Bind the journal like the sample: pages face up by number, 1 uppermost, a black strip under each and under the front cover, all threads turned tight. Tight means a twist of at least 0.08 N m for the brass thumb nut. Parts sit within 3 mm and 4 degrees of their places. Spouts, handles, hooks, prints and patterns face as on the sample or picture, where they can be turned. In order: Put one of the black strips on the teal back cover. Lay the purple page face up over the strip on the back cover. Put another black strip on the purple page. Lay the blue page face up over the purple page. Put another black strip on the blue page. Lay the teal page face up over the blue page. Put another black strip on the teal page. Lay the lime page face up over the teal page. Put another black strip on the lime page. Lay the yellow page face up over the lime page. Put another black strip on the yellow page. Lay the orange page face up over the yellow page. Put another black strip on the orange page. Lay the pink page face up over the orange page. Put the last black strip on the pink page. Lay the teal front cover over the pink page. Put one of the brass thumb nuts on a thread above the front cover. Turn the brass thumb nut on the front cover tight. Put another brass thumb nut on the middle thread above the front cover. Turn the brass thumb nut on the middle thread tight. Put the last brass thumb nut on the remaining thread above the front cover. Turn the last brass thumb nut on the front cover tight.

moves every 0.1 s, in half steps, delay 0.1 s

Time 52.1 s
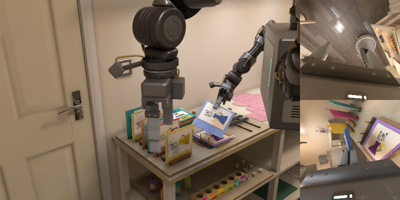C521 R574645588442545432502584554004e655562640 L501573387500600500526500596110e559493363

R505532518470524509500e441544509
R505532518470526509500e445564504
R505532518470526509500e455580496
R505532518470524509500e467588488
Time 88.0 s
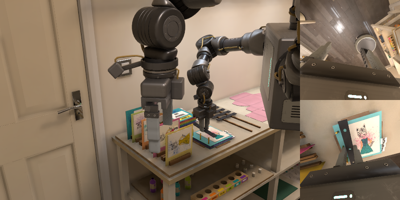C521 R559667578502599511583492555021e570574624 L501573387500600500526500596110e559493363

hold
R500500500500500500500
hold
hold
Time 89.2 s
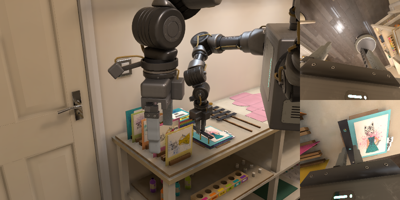C521 R555668575502599511582492557021e563570619 L501573387500600500526500596110e559493363

R500514500
R500518500
R500524500494500501500
R500530500489500502500
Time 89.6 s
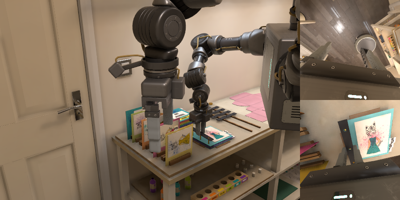C521 R555671575502599511582492557021e563572619 L501573387500600500526500596110e559493363

R500534500483500503500
R500530500485500504500e546530528
R502520501491500503500
R500508500
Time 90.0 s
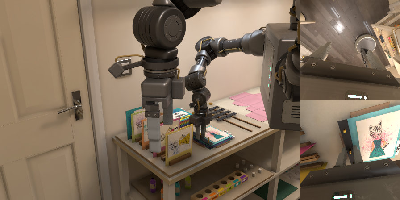C521 R555677575500600502582499557021e571577624 L501573387500600500526500596110e559493363

R500502500500500500500
hold
hold
hold
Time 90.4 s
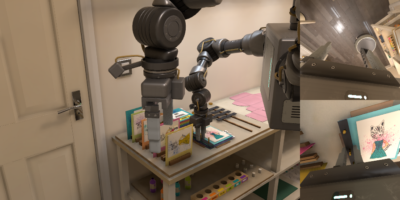C521 R555678574500600500582500558021e573578625 L501573387500600500526500596110e559493363

R501502503500500500510
R499500502500500500507
R500500500
R500500500
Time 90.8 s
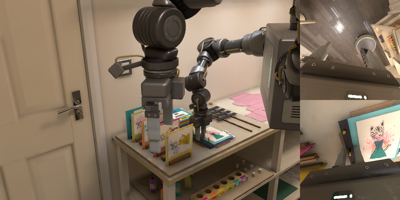C521 R555678575501600499582500557030e573578625 L501573387500600500526500596110e559493363

R502494501
R502484501
R497464501502498501500
R490444501500494500500
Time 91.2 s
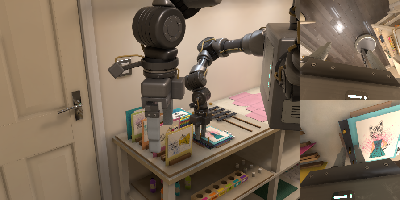C521 R555676575500600500582500558028e573577625 L501573387500600500526500596110e559493363

R476432503500486500500
R461430508500476500500
R450434510500466500500
R442436511500460500500
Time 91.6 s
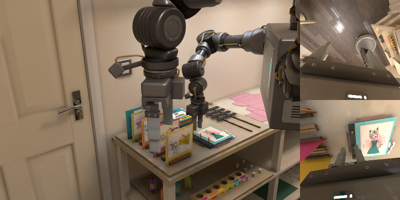C521 R549662576500600500574500567028e572569626 L501573387500600500526500596110e559493363

R441438513501458498500
R439438512501460498500e479440488
R439438512500460500500e477426480
R439438512500460500500e480430479
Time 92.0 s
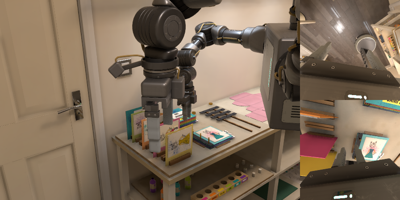C521 R537649578500600500552500586028e568558624 L501573387500600500526500596110e559493363

R439438512500458500500
R439444512500458500500
R436452512500460500500
R435464514500460500500
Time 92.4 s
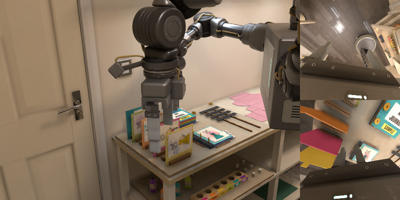C521 R524637581500600500524500597028e565546620 L501573387500600500526500596110e559493363

R433478513500458500500
R431490514499458502500
R429498512501458503500
R431500514502460501500
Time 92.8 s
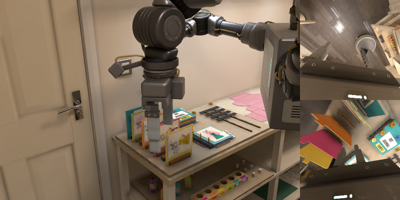C521 R510633583500600499495501600028e559542614 L501573387500600500526500596110e559493363

R429500515502460501500
R429498515500460500500
R431498514500458500500
R432500512500460500500
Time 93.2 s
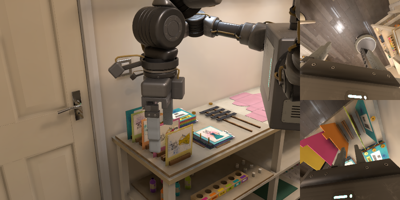C521 R495633586501600500467501594028e551542605 L501573387500600500526500596110e559493363

R439506512501464503500
R450512510501470503500
R466516508502480501500
R482520505500488500500
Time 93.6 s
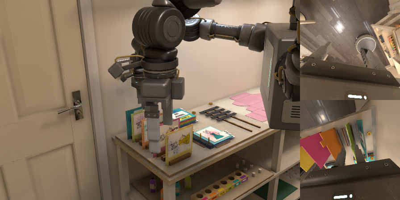C521 R484635589500600500445500584028e544544593 L501573387500600500526500596110e559493363

R493516503
R499508502
hold
hold
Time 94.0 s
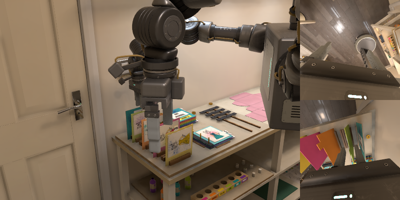C521 R482637589500600500443500582028e541547589 L501573387500600500526500596110e559493363

R500500500
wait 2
R502510501
R502520501
R502538501
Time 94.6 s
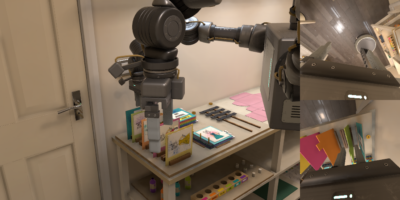C521 R482638589500600500443500582028e541548589 L501573387500600500526500596110e559493363

R500550500
R500552500
R500542500
R500526500
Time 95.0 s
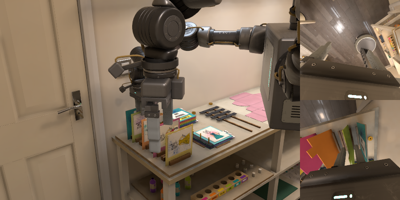C521 R482648589500600500443501582028e541554588 L501573387500600500526500596110e559493363

Re500518500
hold
hold
hold
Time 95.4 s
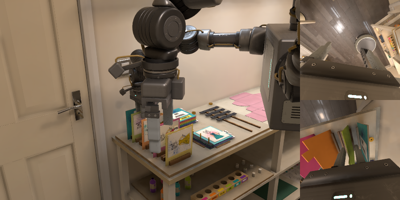C521 R482650589500600500443500582028e540558588 L501573387500600500526500596110e559493364

R500500500500500500472
hold
hold
hold
hold
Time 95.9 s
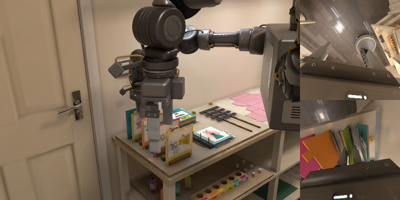C521 R482650589500600500443500582009e540558588 L501573387500600500526500596110e559493364

hold
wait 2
R500490500
R500476500
R500454500
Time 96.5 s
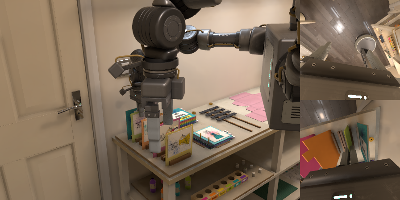C521 R482650589500600500443500582004e540557588 L501573387500600500526500596110e559493364

R503438499
R507426504
R515422510
R533422522500500500500
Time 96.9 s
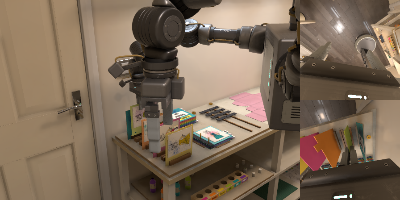C521 R483638589500600500443500582004e542549591 L501573387500600500526500596110e559493364

R553428536
R572444551
R582462560
R592480564
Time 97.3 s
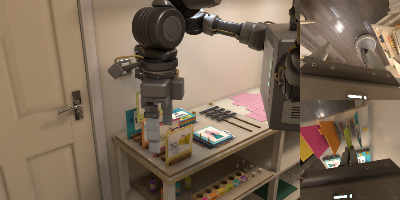C521 R492624596500600500443500582004e551537603 L501573387500600500526500596110e559493364

R595494564
R596502562498502499500
R590504553494506501500
R581508533486510503500
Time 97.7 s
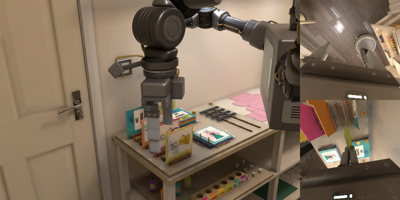C521 R511622609499600500443500582004e569535621 L501573387500600500526500596110e559493364

R572510515481514504500
R563514496475520505500
R557518487469524506500
R554518481467524507500
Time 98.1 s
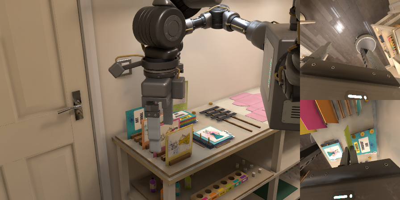C521 R526624613496599487451509587004e587539634 L501573387500600500526500596110e559493364

R554516481467524507500
R554516481468524508500
R553516482468524508500
R553516482467524507500
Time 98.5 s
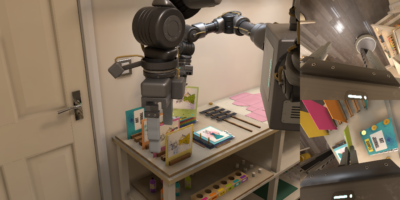C521 R537627609487593467466527590004e606548642 L501573387500600500526500596110e559493364

R553516482467524507500
R553514482468524508500
R553514482468526508500
R553514482468526508500
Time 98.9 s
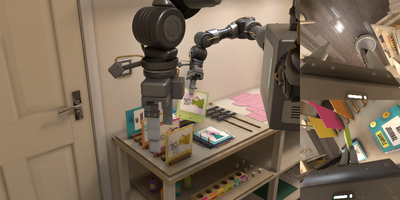C521 R548631606475583450480546586004e626556645 L501573387500600500526500596110e559493364

R550516483467524507500
R544520484468524508500
R541524486467524509500
R535530487467526509500
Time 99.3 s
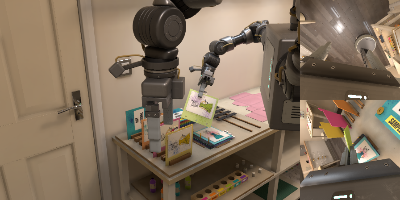C521 R558634602461568438491564576004e644561643 L501573387500600500526500596110e559493364

R529534488468526508500
R526536486467526507500
R525536488468524508500
R524538490468524508500
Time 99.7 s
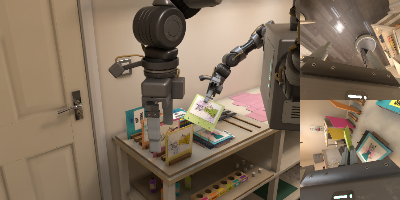C521 R565641599446551433500580560004e653562641 L501573387500600500526500596110e559493364

R524538490468526508500
R524536490468526508500
R524534492468526508500e445550504
R524534492469524510500e456574497
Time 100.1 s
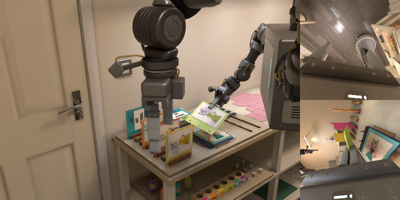C521 R570649597432533434505591540004e647566642 L501573387500600500526500596110e559493364

R526538491467526509500e469592489
R528542490470524509500e481600482
R523540491477518506500e490588479
R509532497488510504500e492560483
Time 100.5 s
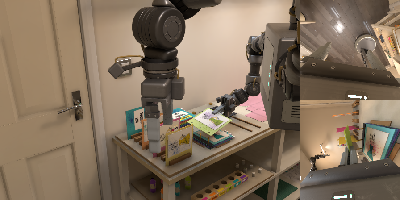C521 R575656596421516441505598520004e640581641 L501573387500600500526500596110e559493363

R501526498e493536488
R498518499e493520493
R500510500
hold
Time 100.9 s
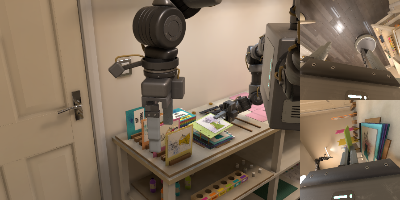C521 R576662595418512443504599515004e639590638 L501573387500600500526500596110e559493363

hold
hold
R498502499
R499504497499500502500
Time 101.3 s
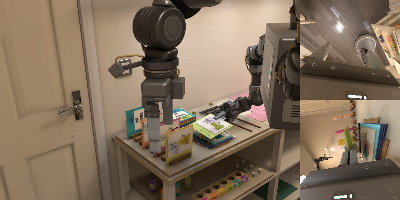C521 R576662595418512443504599515004e639591638 L501573387500600500526500596110e559493363

R499506497
R501508498
R500510500
R500512500e508512496
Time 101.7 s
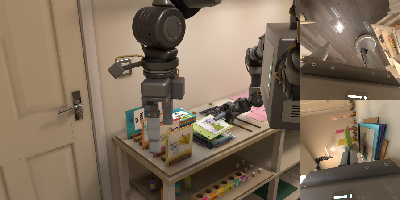C521 R576663595418511443503599514004e638593637 L501573387500600500526500596110e559493363

R500516500498502499500
R500520500499502494500
R497520501497502491500
R497522501496500485500
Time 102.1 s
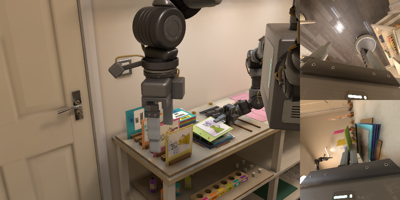C521 R576667595418512444505599514004e639595636 L501573387500600500526500596110e559493363

R498520499495500487500
R498514499495502489500
hold
R499502502499500497500
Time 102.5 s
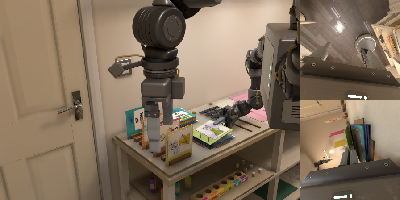C521 R576671595419517444514599510004e638595636 L501573387500600500526500596110e559493363

hold
hold
R499498497500500500525
hold
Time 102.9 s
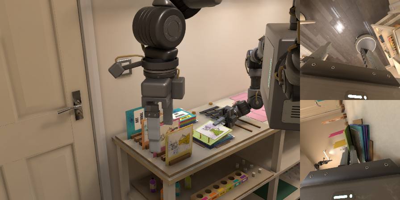C521 R576671595419518444515598510004e638595636 L501573387500600500526500596110e559493363

hold
R500500500
hold
hold
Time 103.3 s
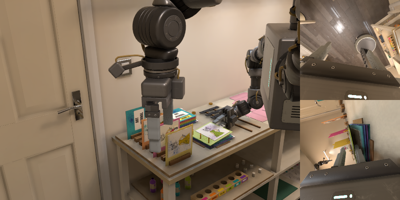C521 R576671595419518444515598510029e638595636 L501573387500600500526500596110e559493363

hold
R505500503
R512500508
R523500516
R533500522
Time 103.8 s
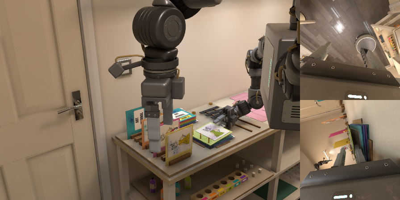C521 R577671596419518444515598510029e639595636 L501573387500600500526500596110e559493363

R538500526
R540498527
R537490527
R534482528499504497500
